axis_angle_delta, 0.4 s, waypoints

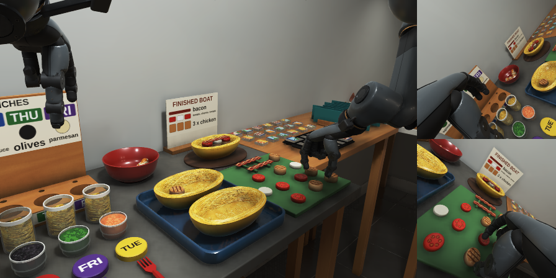R 330 -229 73, 3 -1 -100, 97 -22 3, 28, tips 17 16 124, 26 77 125, 6 44 74, -13 40 66. L 481 337 299, 15 -8 -98, -86 47 -17, 75, tips 17 -1 124, 28 -93 125, 6 -92 125, -13 -40 66. Base. Camera 16 506 392, 66 -68 -31, -72 -70 1

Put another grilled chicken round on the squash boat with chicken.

right position: -0.1 -0.1 -3.8; rotation: -0.17 0.98 -0.03 0.5; gripper: 2.8; thumb: 0.0 0.0 0.0; index: 0.0 0.0 0.0; middle: 0.0 0.0 0.0; ring: 0.0 0.0 0.0
left position: -0.1 0.0 0.0; gripper: 7.5; thumb: 0.0 0.0 0.0; index: 0.0 0.0 0.0; middle: 0.0 0.0 0.0; ring: 0.0 0.0 0.0
base: 0.0 0.0 0.0
